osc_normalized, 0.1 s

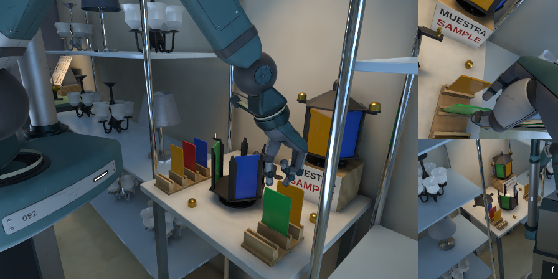R 446 305 162, -14 -11 -98, 79 59 -18, 12, tips 15 28 125, 15 66 125, 6 44 74. Base. Camera 502 -223 427, -36 88 -32, 93 38 0

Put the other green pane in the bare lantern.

[0.000, 0.000, 0.000, 0.000, 0.000, 0.000, 0.75, 0.000, 0.000, 0.000, 0.000, 0.000, 0.000, 0.000, 0.000, 0.000, 0.000, 0.000, 0.000]
